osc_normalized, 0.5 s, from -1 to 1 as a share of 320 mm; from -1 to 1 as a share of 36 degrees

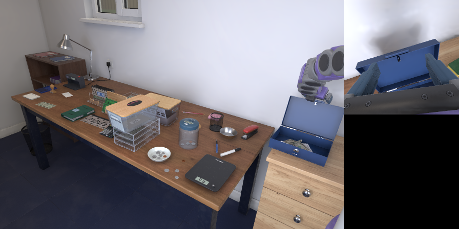R 826 266 332, 83 -19 -52, -22 -97 -1, 94. Base. Camera -423 246 746, 74 51 -45, 57 -82 1

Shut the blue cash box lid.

[0.168, -0.005, -0.046, -0.037, -0.189, 0.204, -1.00, 0.000, 0.000, 0.000]
